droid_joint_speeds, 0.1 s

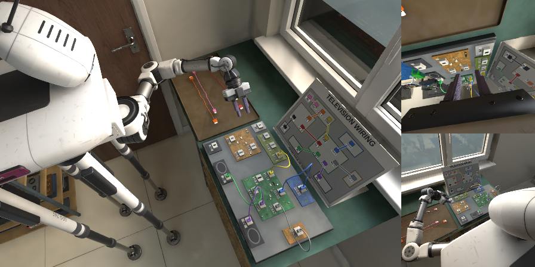R joints -70 79 81 108 -115 -76 52, 705 -2 135, 3 -66 -75, 100 4 0, 32. Torso joints 595. Base. Camera 377 -591 1006, 11 54 -83, 93 -36 -11

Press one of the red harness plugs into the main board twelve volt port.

[-0.04, -0.09, -0.10, -0.59, -0.05, -0.39, 0.54, 0.71, 0.006, 0.000, 0.000, 0.00]
